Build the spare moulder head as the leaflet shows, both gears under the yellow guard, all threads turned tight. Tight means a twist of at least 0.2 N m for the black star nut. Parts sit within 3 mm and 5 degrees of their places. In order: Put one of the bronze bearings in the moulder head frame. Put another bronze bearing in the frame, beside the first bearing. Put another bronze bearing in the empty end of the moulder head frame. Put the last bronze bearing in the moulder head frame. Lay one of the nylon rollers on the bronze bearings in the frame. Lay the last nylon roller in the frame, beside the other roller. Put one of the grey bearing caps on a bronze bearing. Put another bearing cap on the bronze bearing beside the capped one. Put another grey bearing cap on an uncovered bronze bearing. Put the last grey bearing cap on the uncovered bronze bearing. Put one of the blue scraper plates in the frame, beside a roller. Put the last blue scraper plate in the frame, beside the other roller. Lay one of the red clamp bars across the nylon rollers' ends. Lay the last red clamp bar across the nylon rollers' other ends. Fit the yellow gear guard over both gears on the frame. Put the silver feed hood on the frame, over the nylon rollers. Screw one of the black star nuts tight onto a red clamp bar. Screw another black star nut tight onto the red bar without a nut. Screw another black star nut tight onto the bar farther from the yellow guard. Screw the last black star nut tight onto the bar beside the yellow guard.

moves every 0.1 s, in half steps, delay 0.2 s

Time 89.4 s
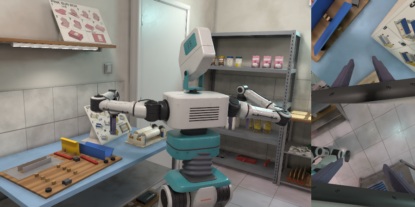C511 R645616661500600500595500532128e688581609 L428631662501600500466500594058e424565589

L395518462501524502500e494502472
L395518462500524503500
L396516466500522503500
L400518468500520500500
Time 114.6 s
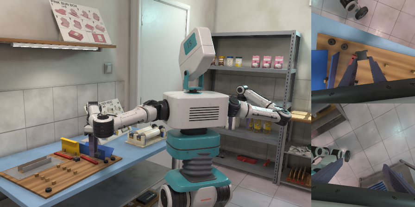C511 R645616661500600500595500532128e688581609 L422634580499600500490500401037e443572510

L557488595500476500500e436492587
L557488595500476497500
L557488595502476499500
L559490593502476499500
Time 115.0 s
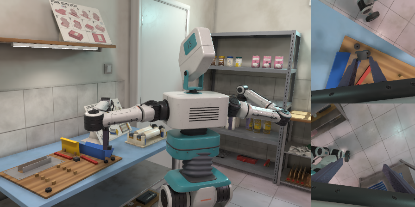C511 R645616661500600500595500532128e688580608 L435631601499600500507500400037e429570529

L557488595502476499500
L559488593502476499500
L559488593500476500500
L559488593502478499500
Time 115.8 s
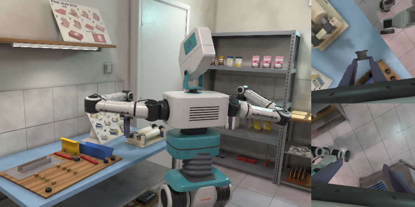C511 R645616661500600500595500532128e688580608 L461627642500600499541499409037e422562581

L562488591500482500500e542480601
L565492591500484500500
L565496591503488500500
L565500589503490500500
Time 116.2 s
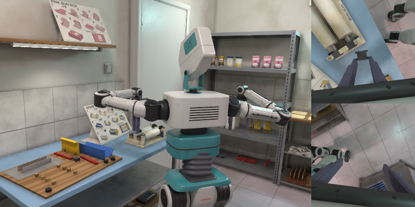C511 R645616661500600500595500532128e688581609 L472625659500600499553499415037e428559599

L565500589502492499500
L567498590502490499500
L568498589503484500500
L568500586503480500500
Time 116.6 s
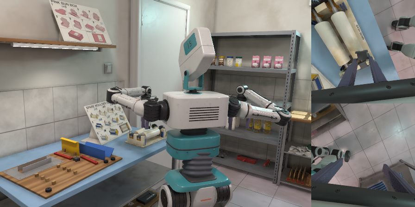C511 R645616661500600500595500532128e688581609 L487624679500600499560499420037e442558619

L565500581503478500500
L555500569503476500500
L540500552503480500500
L519500528502488499500
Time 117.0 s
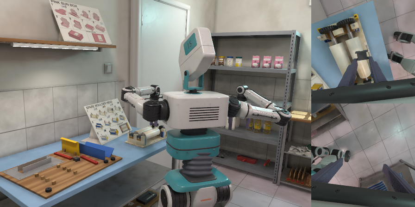C511 R645616661500600500595500532128e688581609 L502624697500600499570499429037e463558634

L504500509
hold
hold
B500500501
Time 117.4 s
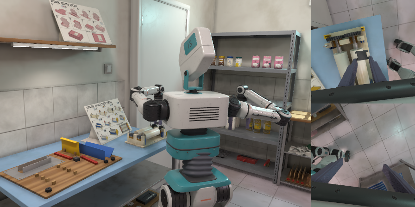C511 R645616661500600500595500532128e688581609 L507624704500600500577500437037e472559638

B500500511
B500500527
L497498500 B500500540
B500500540
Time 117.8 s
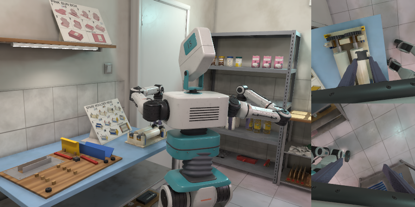C511 R644616662500600500594500533128e688581610 L506624704500600500578500437037e471559637

R498500501 B500500527
B504500510
R503500500 L503500500 B515500500
B530500498
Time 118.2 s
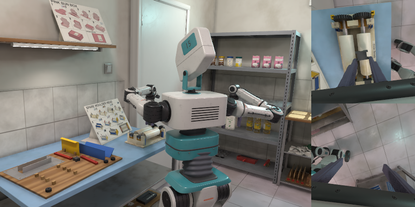C511 R634616670500600500590500543128e683581624 L492624697501600500584499446037e465559627

R498502504 B543500499
B549500500
B546500500
B534500500
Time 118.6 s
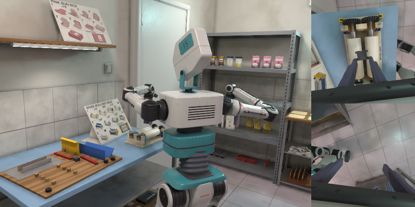C511 R629616680500600500590500543128e678581634 L487624707500600500584500446037e460559638

B517500500
B503500493
B498500478
R503500498 L504498499501500502500 B498500463
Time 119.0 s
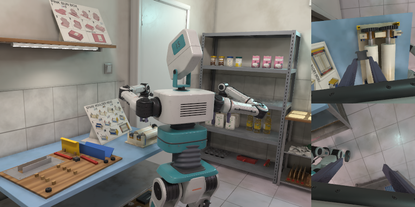C511 R622616695500600499590500543128e672581648 L480625722501600499584499446037e454559652

L502500503 B499500459
R500500500 B500500469
B501500486
L496500498
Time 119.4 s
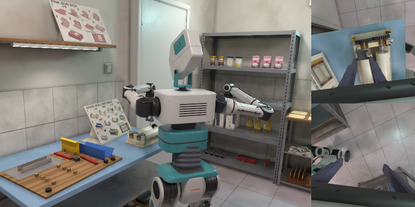C511 R632616686500600500594500535128e676581635 L493624726500600500579500438037e460559659

hold
hold
R500500500
hold
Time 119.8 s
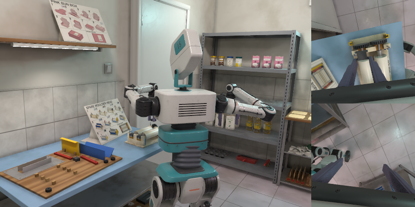C511 R634616684500600500595500532128e677581632 L496624728500600500577500436037e461559662

hold
hold
L502500499
L508508497e509462498
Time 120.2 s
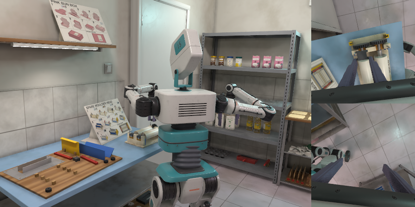C511 R634616684500600500595500532128e677581632 L496624728500600500577500436037e461559662

L502514499500494500500e518430494
L496512501500490500500e517444492
L496520501502492499500e510478500
L498538501e504502502
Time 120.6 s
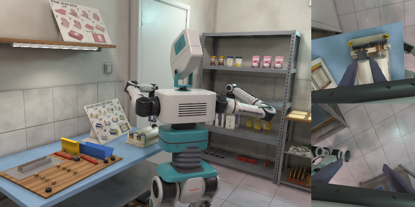C511 R634616684500600500595500532128e677581632 L496626727500600500579500439037e463549661

L500546500500500500500e504514505
L502542499e505516506
L500530500
L498518501
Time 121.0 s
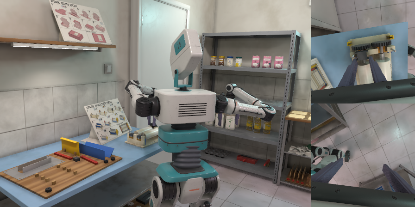C511 R634616684500600500595500532128e677581632 L496634727500600500580500440037e464550661

L500512503
L501512502
L502512499
L500508500
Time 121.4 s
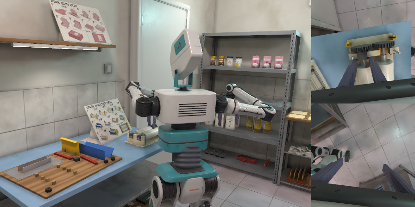C511 R634616684500600500595500532128e677581632 L496638728500600500580500440037e465553662

hold
hold
L500502500500500500510
L500502500500500500509
hold
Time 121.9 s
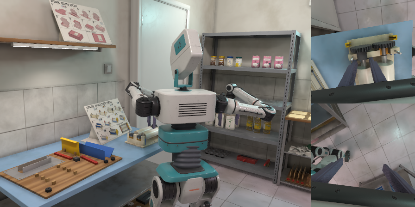C511 R634616684500600500595500532128e677581632 L496639728500600500580500440037e465553662

hold
L501498502
L501476502
L500450500
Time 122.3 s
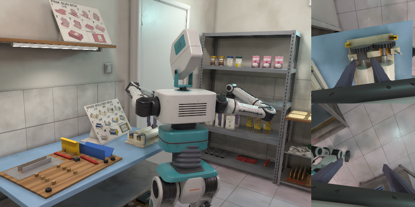C511 R634616684500600500595500532128e677581632 L496640728500600500580500440046e465553662

L500432500
L496430495500504500500
L483438481500512500500
L465448464500522500500
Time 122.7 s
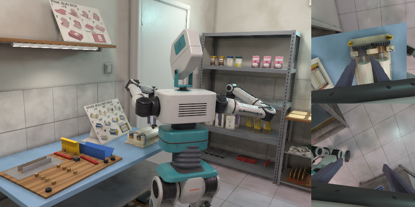C511 R634616684500600500595500532128e677581632 L496629728500600500580500440046e464549661

L447468445500522500500
L436490430499518498500
L429504421497516500500
L427506418498514501500
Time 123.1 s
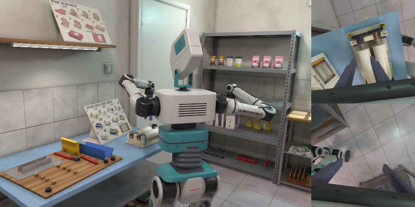C511 R634616684500600500595500532128e677581632 L487620718500600501571501430046e454541654

L427506415498512501500
L428506412497508500500
L428506412497504500500
L429506411498500501500
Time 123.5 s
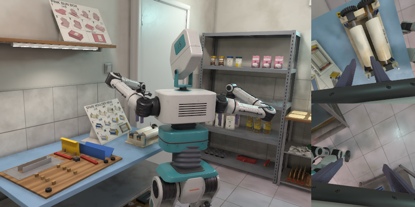C511 R634616684500600500595500532128e677581632 L470621698500600501563500423046e432537635

L430506412498496501500e445502406
L432506411498492501500
L431504410497488500500
L429504411497484500500
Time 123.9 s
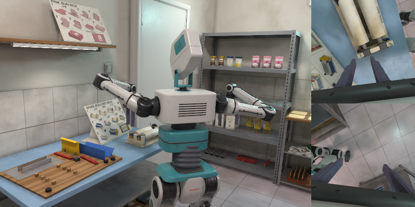C511 R634616684500600500595500532128e677581632 L456622681500600501564501423046e421538619

L431506410498482501500e464556394
L433506410498480501500e471576393
L431506410498484501500e483582389
L426506410498490501500
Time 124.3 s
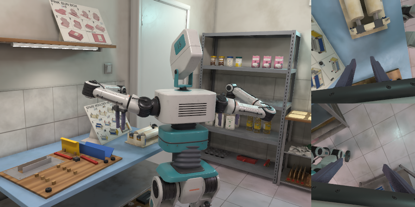C511 R634616684500600500595500532128e677581632 L442623661500600501573501431046e412546595

L426506410
L426504410
L426506410496500501500
L428506412496502501500
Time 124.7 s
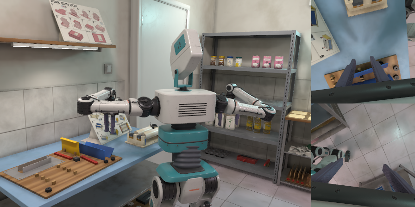C511 R634616684500600500595500532128e677581632 L427624642501600502577501436046e411565571

L425506412e538542428
L425504412498502501500e541518428
L423504410e540500434
L425506412497502502500e538488441
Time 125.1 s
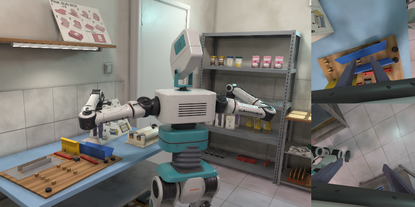C511 R634616684500600500595500532128e677581632 L410626621501600501576500435046e421580549

L431512419e534474449
L439520431e530468457
L458538452498502501500e522478470
L475560471
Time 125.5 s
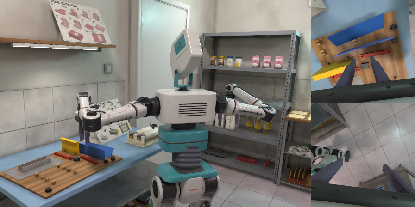C511 R634616684500600500595500532128e677581632 L397628605501600500575500434046e427577540

L489568486
L496562495
L500538500
L498514501
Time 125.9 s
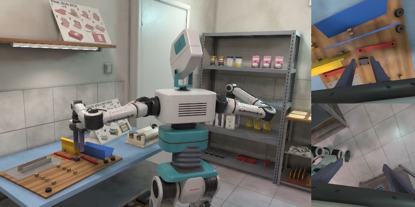C511 R634616684500600500595500532128e677581632 L392640599501600500574499433046e431574535

hold
L500500500
hold
L503514500
L503530500
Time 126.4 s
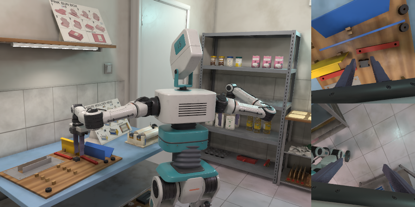C511 R634616684500600500595500532128e677581632 L392644599500600500574500433046e431574535

L503536500e500506500
L501534502
L500522500501500502500
hold
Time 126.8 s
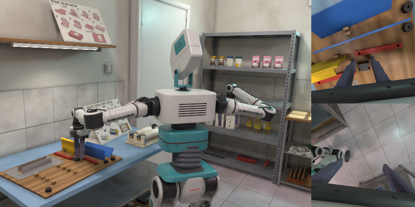C511 R634616684500600500595500532128e677581632 L392650600500600500574500433046e430574535

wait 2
L500500500500500500460
L500500503500500500460
L500500503500500500460
hold
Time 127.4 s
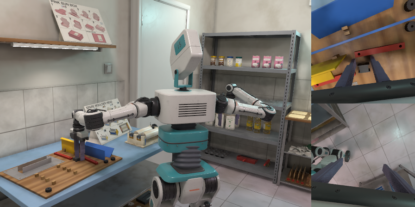C511 R634616684500600500595500532128e677581633 L392652599500600500574500433046e431574535

L500500500500500500463
hold
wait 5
L502468503500502500500
L508438507500506500500
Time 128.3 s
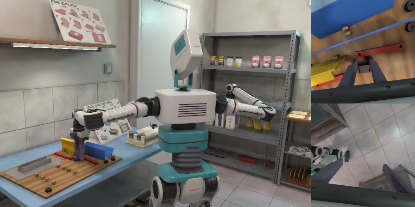C511 R634616684500600500595500532128e677581633 L392652600500600500574500433037e430574536

L519424515500516500500e496502505
L529426525499526498500e492504509
L542444538500538500500
L552466548500546500500
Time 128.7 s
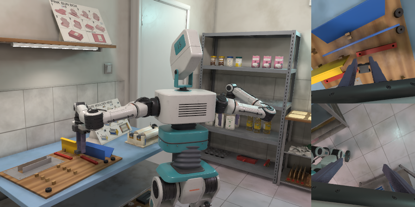C511 R634616684500600500595500532128e677581633 L395639602500600500568501427037e431574535

L560482552499550498500
L564490554499554498500
L567494557500554500500e473498533
L568496559502554499500e470498540
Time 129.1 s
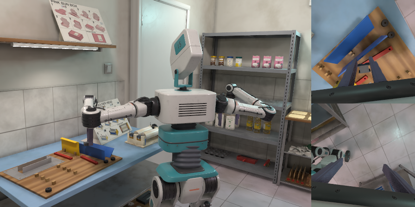C511 R634616684500600500595500532128e677581632 L407632612500600500539500408037e427573540

L567496562502554499500e466492551
L569496561502554499500
L570496562500554500500
L570496565500554500500
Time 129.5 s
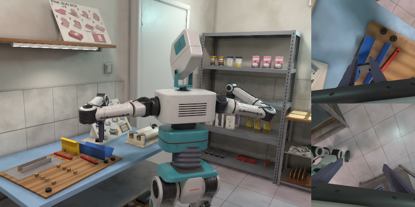C511 R634616684500600500595500532128e677581632 L422631625500600500499500400037e420571549

L569496568502554499500
L571494569500554497500
L570494572500554500500
L570496575502554499500e487476608
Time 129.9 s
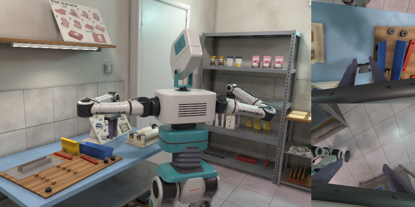C511 R634616684500600500595500532128e677581633 L437630640500600500459500409037e412568566

L570496575502554499500
L570494578502554499500
L571494579502554499500
L570494582502554499500
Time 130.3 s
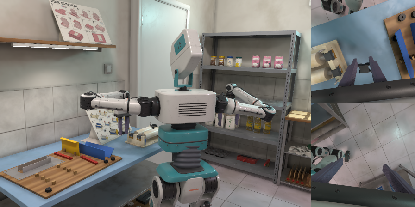C511 R634616684500600500595500532128e677581632 L454629658500600500422500437037e410562598

L572494581502554499500
L572494581502554499500e545484604
L572494584503554500500e552488601
L573494585503552500500e559494596
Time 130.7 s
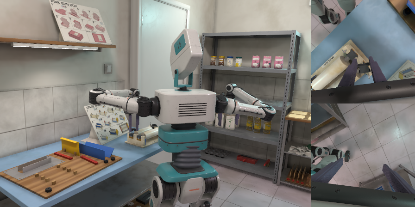C511 R634616684500600500595500532128e677581632 L468628673500600499405500469037e414560617

L574496584502552499500e564498590
L574496584502552499500e572498584
L577494584502552499500
L578494582503552500500
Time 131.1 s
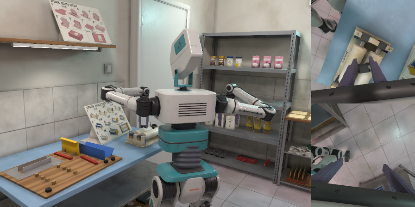C511 R634616684500600500595500532128e677581632 L484627692500600499400500509037e427559638

L578494579503548500500
L577496574502546499500
L566498563502538499500
L548500546504526499500
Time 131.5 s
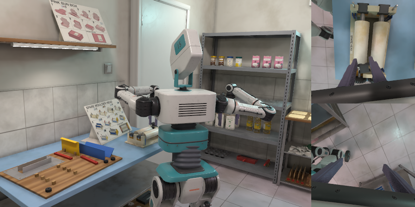C511 R634616684500600500595500532128e677581632 L501626709500600499411500545037e446559655

L525500526504514499500
hold
hold
hold
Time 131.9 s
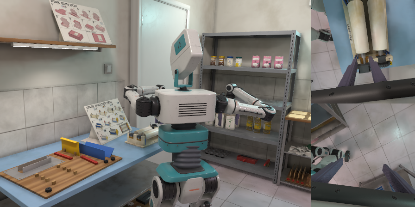C511 R634616684500600500595500532128e677581632 L510626717500600500420500560037e460560661

hold
hold
L497510500
L497520500
L500532500
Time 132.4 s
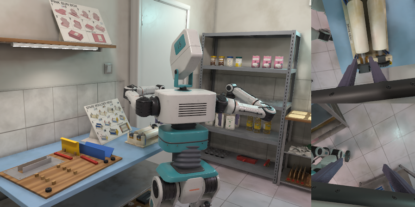C511 R634616684500600500595500532128e677581632 L510626717500600500420500560037e459560661

L500538500
L500538500
L500532500
L501520502
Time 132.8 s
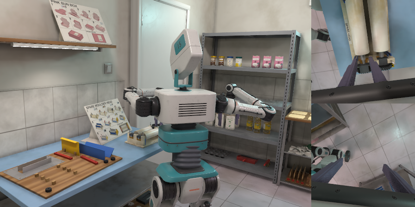C511 R634616684500600500595500532128e677581632 L510633717500600500420500560037e459563661

L501512502
L501510502
L501514502
L501510502500500500500
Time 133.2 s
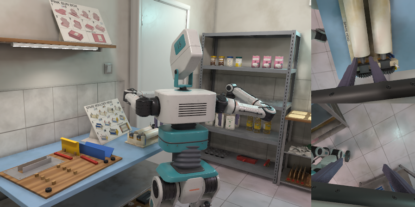C511 R634616684500600500595500532128e677581632 L510638717500600500420500560037e459566662

hold
hold
L500502500500500500510
L501502502500500500508
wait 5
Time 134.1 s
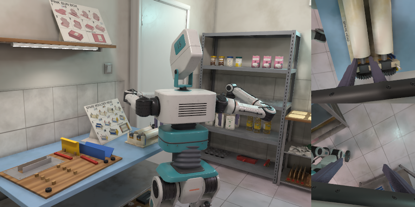C511 R634616684500600500595500532128e677581632 L510639717500600500420500560037e460566662

hold
hold
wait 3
L500474500500500500471
L500448500
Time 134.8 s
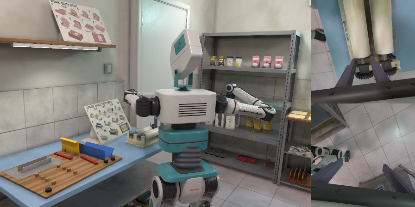C511 R634616684500600500595500532128e677581632 L510640717500600500420500560045e460567662

L497434500
L494434495498498501500
L479438483496490501500
L464448470494482502500
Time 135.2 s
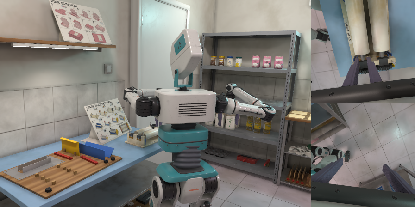C511 R634616684500600500595500532128e677581632 L510631717500600500420500560016e460562661

L447474450494474505500
L436496436492468506500
L428512426489464509500
L426518420489460509500
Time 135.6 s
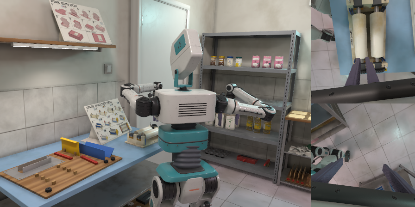C511 R634616684500600500595500532128e677581632 L503620711498600497413500549016e453556658

L429518414489460509500
L429518411489460511500
L432518411490460513500e444496447
L433518410490460513500
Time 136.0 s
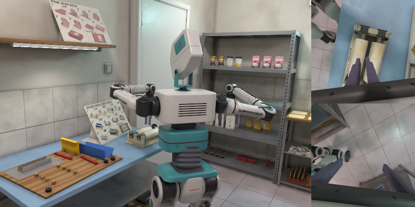C511 R634616684500600500595500532128e677581632 L487623694495599489403497522016e437557648

L435518409490460513500
L437518407491458514500
L438518409491458517500
L438516412492460519500
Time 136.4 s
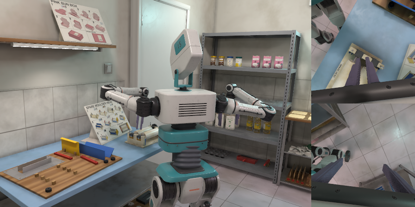C511 R634616684500600500595500532128e677581632 L472627674490598480401488493016e425557635

L439516413492460519500
L441516417492460519500
L444514420493460520500
L447514425494460522500e478502439
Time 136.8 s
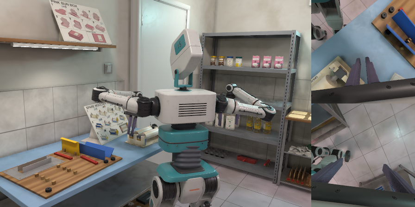C511 R634616684500600500595500532128e677581632 L457631652485594470412473460016e415559618

L450512428494460522500
L453512432494462522500
L457510434495464524500
L462510441497466522500
